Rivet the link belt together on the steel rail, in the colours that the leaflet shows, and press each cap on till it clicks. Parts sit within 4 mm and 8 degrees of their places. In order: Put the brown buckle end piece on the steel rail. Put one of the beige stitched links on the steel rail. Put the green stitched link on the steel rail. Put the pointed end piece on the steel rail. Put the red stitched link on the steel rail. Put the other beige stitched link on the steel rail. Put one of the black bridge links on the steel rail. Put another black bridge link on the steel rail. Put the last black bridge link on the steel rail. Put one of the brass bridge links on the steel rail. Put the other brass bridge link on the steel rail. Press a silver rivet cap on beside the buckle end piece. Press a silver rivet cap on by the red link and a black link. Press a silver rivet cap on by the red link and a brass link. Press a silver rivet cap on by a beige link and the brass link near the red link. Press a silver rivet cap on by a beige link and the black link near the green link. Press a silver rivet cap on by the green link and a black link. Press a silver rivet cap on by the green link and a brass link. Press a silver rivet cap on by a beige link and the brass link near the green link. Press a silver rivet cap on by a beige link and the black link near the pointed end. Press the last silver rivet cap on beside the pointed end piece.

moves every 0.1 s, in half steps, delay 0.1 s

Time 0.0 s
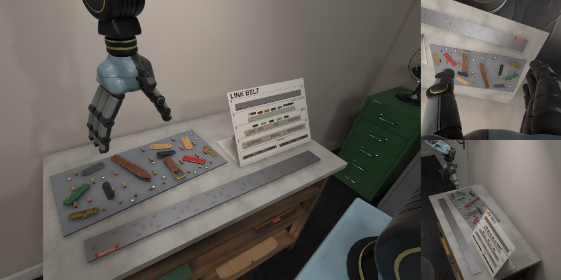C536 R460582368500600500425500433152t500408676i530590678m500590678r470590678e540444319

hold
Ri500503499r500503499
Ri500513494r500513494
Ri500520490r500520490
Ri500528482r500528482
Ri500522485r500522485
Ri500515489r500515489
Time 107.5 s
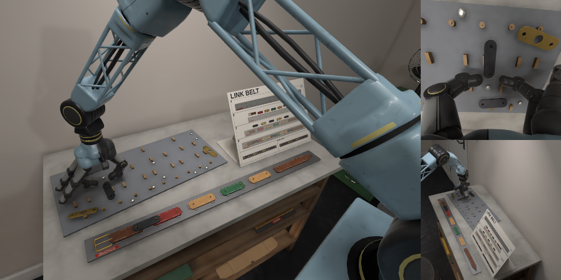C536 R420653385500600496419497442032t500472658i530625657m500527660r470625657e498502361

R505510497490502495500
R503510498490500495500
R505510497491500494500
R503510498
R500508500
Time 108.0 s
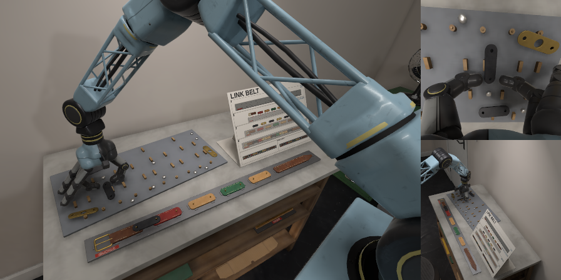C536 R421655384504599489418497443032t500472658i530625657m500527660r470625657e499507364

R500508500
R501510502
R500510500
R500508500
hold
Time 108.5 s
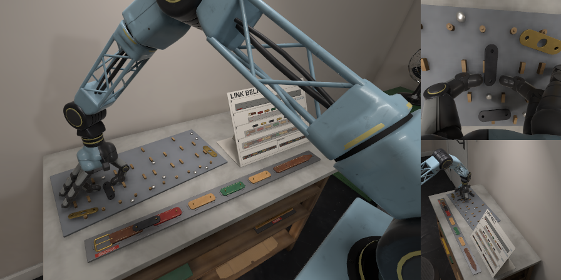C536 R421657384504599489418497443032t500472658i530625657m500527660r470625657e498508365

hold
Rt500501501m500499500
Rt500505501m500495500
hold
Rt500504500m500495500
Rt500503500m500495500
Rm500495500
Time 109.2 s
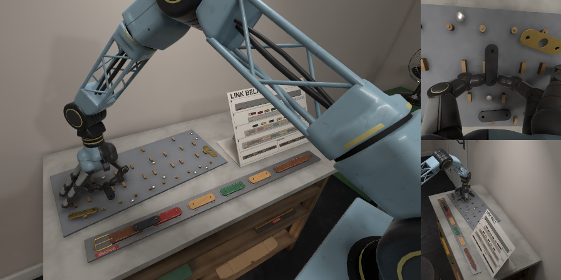C536 R421658384504599489418497443022t500476658i530625657m500522660r470625657e498509365

Rt500503500m500495500
Rt500499499m500499499
Rt500501499i500497503m500496498r500498502
Rt500501498i500493506r500495504
Rt500503499m500494498r500493506
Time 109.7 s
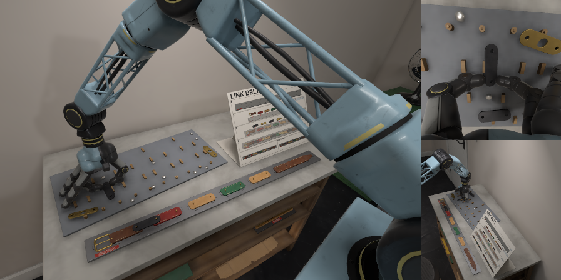C536 R421658384504599489418497443019t500477657i530623659m500519660r470623659e498509365

R500490500t500503499i500493506r500492506
R500476500t500504499i500492506m500493497r500492506
R500464500t500504499i500492506m500492496r500492506
R502462499t500504499r500492505
R501472502t500503500i500493505r500492505
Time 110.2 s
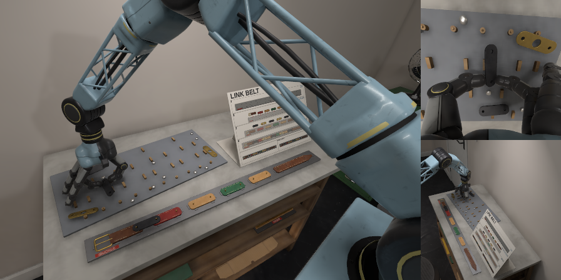C536 R421653384504599489418497443016t500478657i530612667m500518660r470613667e499506364

Rt500501501m500495498r500492505
Rt500501500i500498501m500499500r500493504
Rt500502500i500503498m500499501
Rt500501501i500518486m500501502r500520485
Rt500504501m500498502
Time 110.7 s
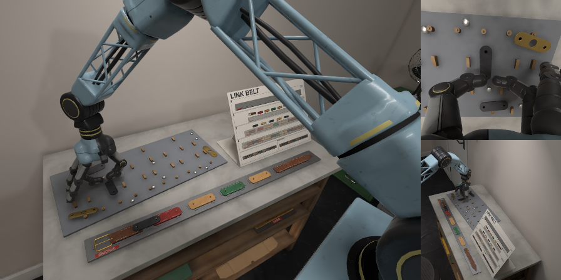C536 R421650384504599489418497443007t500481657i530612667m500512658r470605671e500504364

Rt500505501m500497502
Rm500496501
Rt500505500m500495500
Rt500499500m500504500
R500506500t500495500m500509500
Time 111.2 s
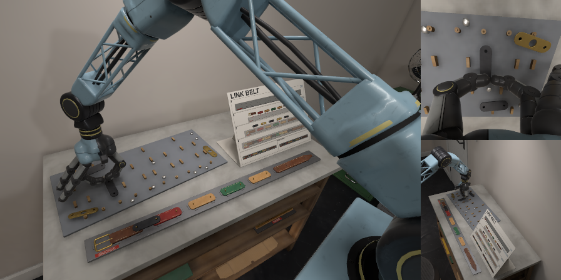C536 R421650384504599489418497443000t500486658i530624657m500509660r470624657e500504364

R500510500t500491500m500512500
R500510500t500488501m500512500
Rt500489501m500511500
hold
Rt500495500
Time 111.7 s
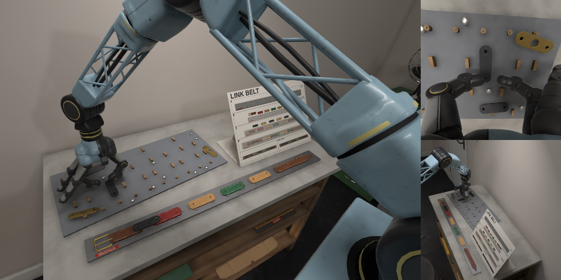C536 R421652384504599489418497443028t500473659i530624657m500525660r470624657e499505364

Rt500498499
hold
R502498499t500501500m500498500
R508490497503500505500
R516484495508500509500
R522488493509500511500
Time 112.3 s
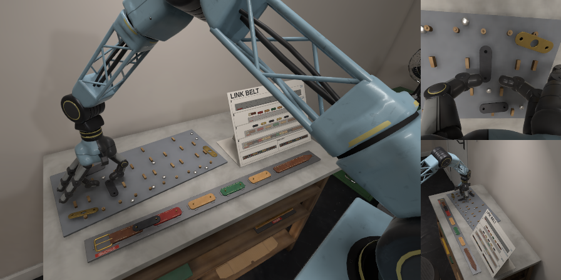C536 R422651384502600490418496443029t500472658i530624657m500525660r470624657e501501363

R519496493508500509500
R512502497
hold
hold
hold
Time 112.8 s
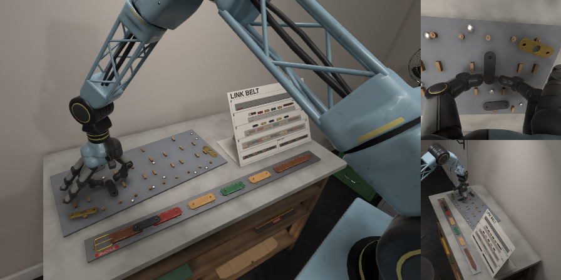C536 R425650383497600495418495443029t500473658i530624657m500525660r470624657e503496361

R499500498501498502500
R499504498
R502508499499500503500
R502510499499500503500
R503510498
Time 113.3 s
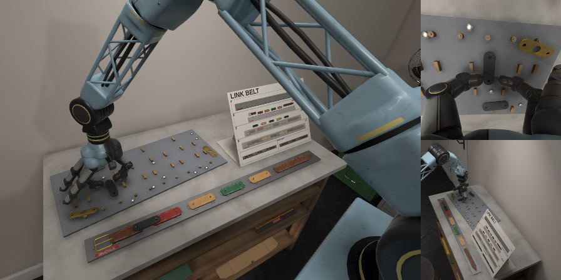C536 R425651383496600495419494442029t500473658i530624657m500525660r470624657e503497362

R502508496501500502500
R501508497501500502500
R502508499
R500510500
R500510500
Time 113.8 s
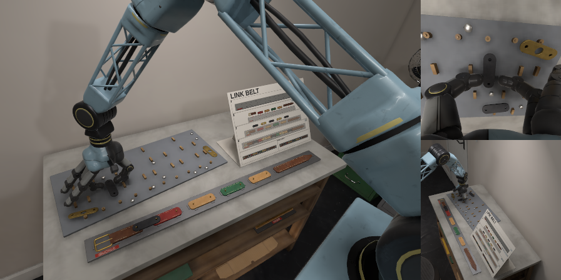C536 R425653382494600496419493442029t500473658i530624657m500525660r470624657e503497362

R500508500
R500508500
R500506500
hold
hold
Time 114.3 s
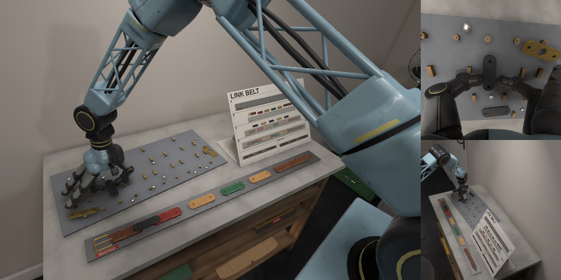C536 R425656382494600496419493442029t500473658i530624657m500525660r470624657e502499362

hold
Rt500503500m500496500
Rt500505500m500495500
Rm500495500
Rt500504500m500495500
Rt500503500m500495500
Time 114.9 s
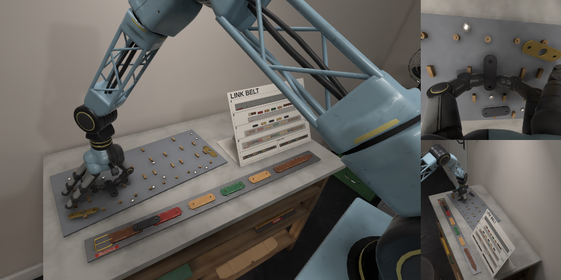C536 R425655382494600496419493442020t500476658i530624657m500520660r470624657e502499362

Rt500500499m500499500
Ri500499500m500497498r500499501
Rt500502497i500497503m500494496r500496503
Rt500503498i500492506m500492496r500493506
Rt500504498i500492506m500493497r500492506
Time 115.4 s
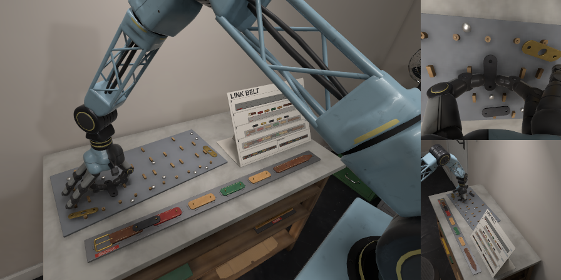C536 R425655382494600496419493442018t500476658i530623659m500518660r470622659e502499362

R500494500t500505498i500492506m500492497r500492506
R500482500i500492506r500492506
R500468500i500492505r500492505
R502462499i500492505r500492505
R502468499i500492505m500492496r500492505
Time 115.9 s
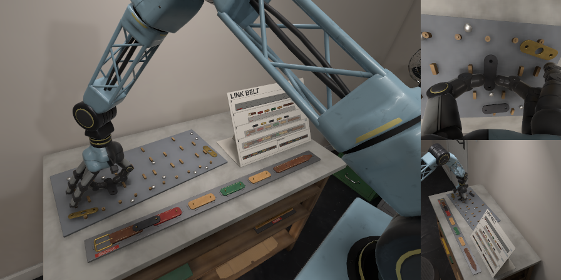C536 R425651382494600496419493442018t500476658i530610668m500518660r470610667e504495361

Ri500492505r500493504
Ri500492505r500493504
Ri500492504r500493504
hold
R507492500500504500500i500496502r500494503
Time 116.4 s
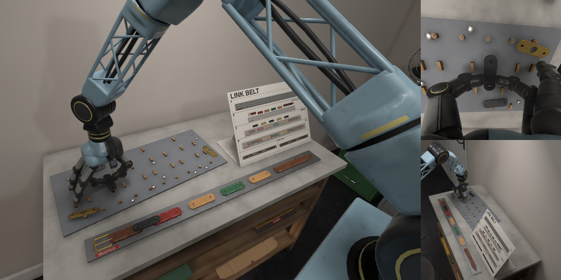C536 R426648382494600496419493442018t500476658i530598675m500518660r470600673e505494361

R519484500500510500500
R540476500500522500500
R564476500500536500500
R587478502500548500500
R604482500499556498500
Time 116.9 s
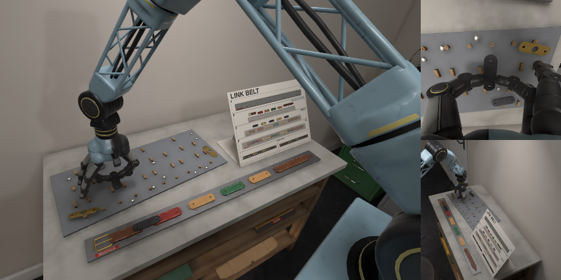C536 R433644382494600497411493455018t500476658i530596676m500518660r470595676e508487358

R614486501499560498500
R616492500501560497500
R616496500501558497500
R618498498499558498500
R619502500499558498500
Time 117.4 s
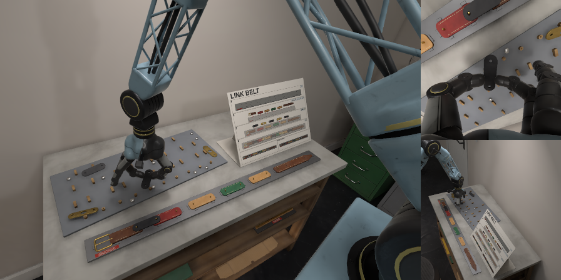C536 R461641382493600500400493505018t500476658i530596676m500518660r470595676e517473351

R619504500501558497500
R618508498501556497500
R618510498499556498500
R618516498499558498500
R613522499501558497500
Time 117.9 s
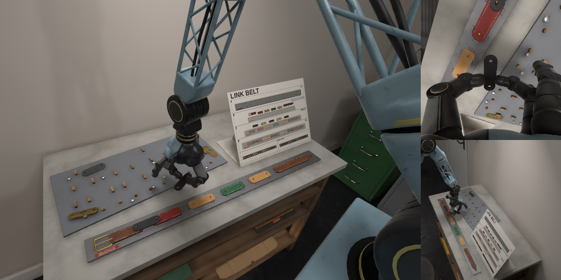C536 R495643382495600503419494558018t500476658i530596676m500518660r470595676e527465349

R604528500501554497500
R590532500499548498500
R568534502499538498500
R542532499499522498500
R522524500501510497500
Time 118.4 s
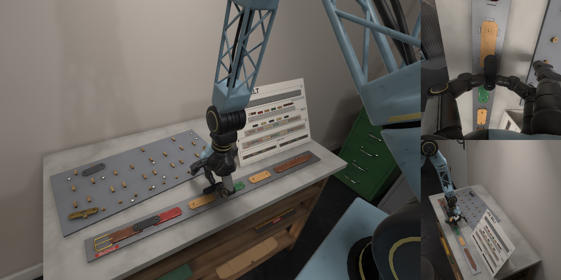C536 R518651382498600504450495586018t500476658i530596676m500518660r470595676e532469356

R509512499
hold
hold
hold
R500502500
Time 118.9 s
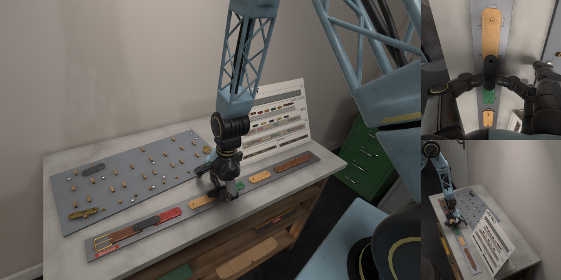C536 R519653382499600505452495588018t500476658i530596676m500518660r470595676e530470357

R499506498502500499500
R499508498
R497510499
R501510502
R501512502
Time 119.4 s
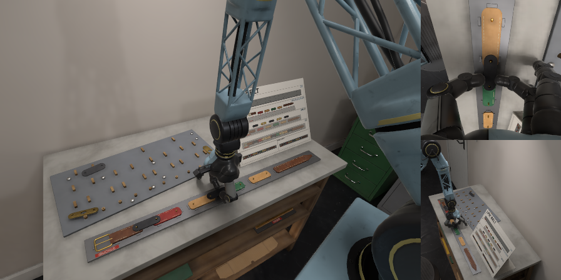C536 R519655381499600505452495588018t500476658i530596676m500518660r470595676e528472358

R500510500
hold
R500500500
hold
hold
hold
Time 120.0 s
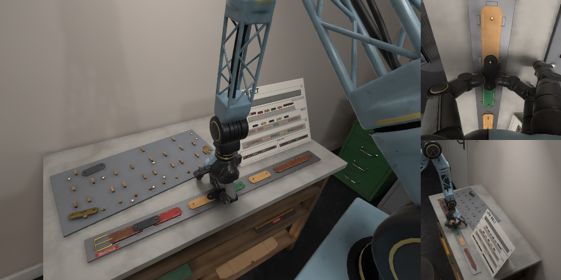C536 R519656382499600505452495588018t500476657i530597676m500518660r470595676e528473358

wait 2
Rt500502499i500499500m500496498
Rt500500499i500501500m500499500
Rt500499500i500501500m500501500
hold
Rt500498500i500499500m500502500
Rm500502500
Rt500495500i500503498m500506500r500504498
Rt500497500i500516491r500514492
Rt500498500i500519489r500517491
Ri500519488r500521487
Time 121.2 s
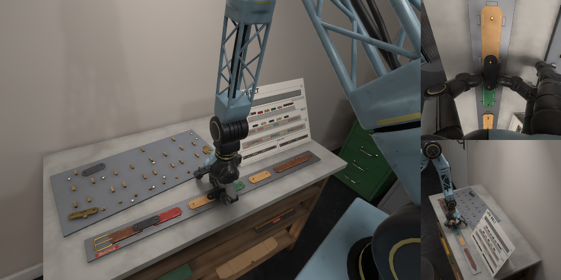C536 R519656381499600505452495588028t500472657i530608670m500524660r470606670e528473358

Ri500515489r500516489
Rt500501501i500511491r500512491
hold
Rr500504497
hold
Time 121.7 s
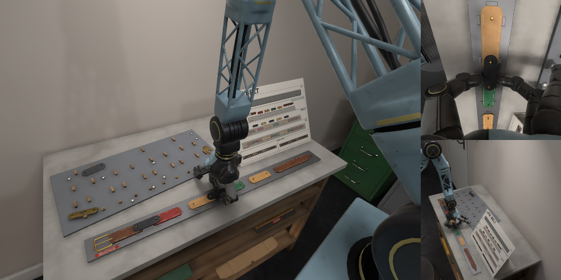C536 R519656381499600505452495588028t500473658i530624658m500525660r470624658e528473358

R498490501i500501499
R496472500
R477456505501498502500
R446452513501496502500
R414458522503494501500
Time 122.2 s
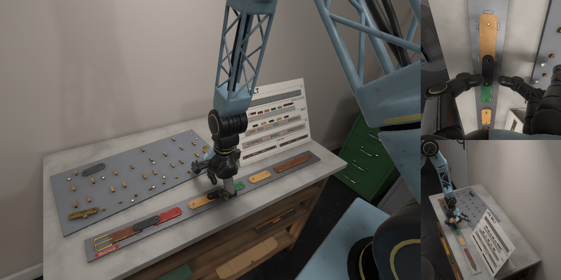C536 R514649383498600506451494587028t500473658i530624657m500525660r470625657e528467352

R391468527503492501500
R378476528504492502500
R375482530502492503500
R375486530502492503500
R375490530504492502500
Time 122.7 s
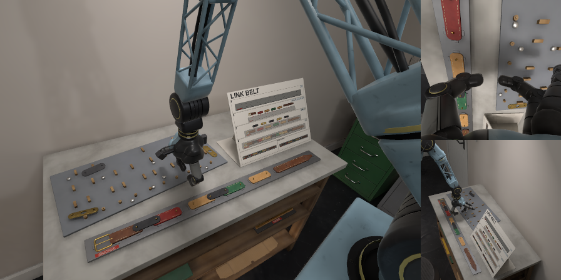C536 R484642390496600508445491583028t500473658i530624657m500525660r470625657e515469344

R373492531505492504500
R373496531505492504500
R376500532503492505500
R375502530503492505500
R375504530503494505500
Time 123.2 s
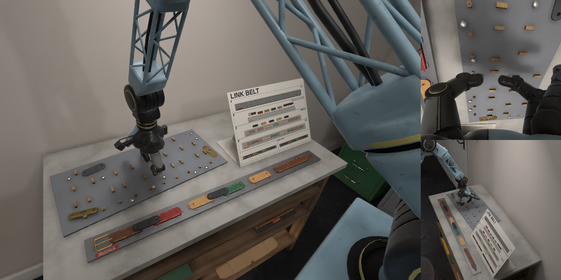C536 R452642398493599510440488579028t500473658i530624657m500525660r470625657e501478342

R373508531505494504500
R375512530505492504500
R375516530503492505500
R385522528503492505500
R402528525503492505500
